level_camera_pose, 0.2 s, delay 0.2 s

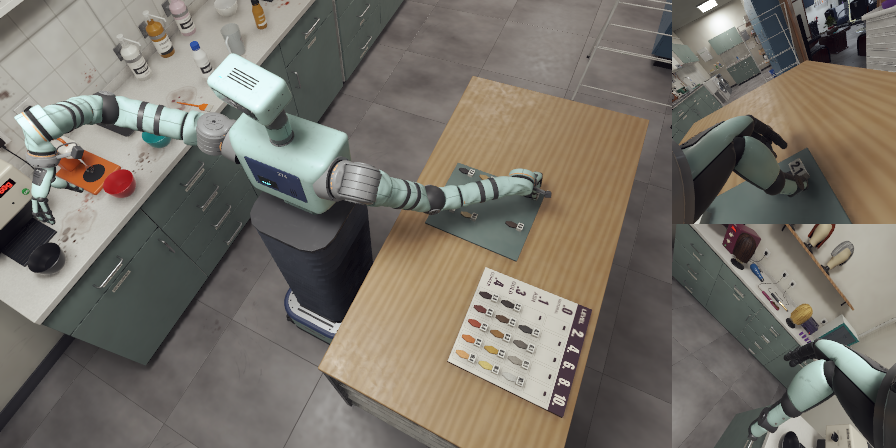R -765 784 553, 0 100 0, -48 0 -88, 81, tips 13 -10 103, 18 89 104, 3 90 105. L 559 1286 829, 33 94 -11, -43 5 -90, 29, tips 12 -11 105, 12 -68 106, 5 -36 62. Base. Camera 2213, -10 86 50, 99 12 0
R309696388500600500452500412081t500500500i500500500m500500500 L640821457533594489457505410029t500500500i500500500m500500500 B500500500

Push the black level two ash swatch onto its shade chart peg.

L640822457533594490457505410029
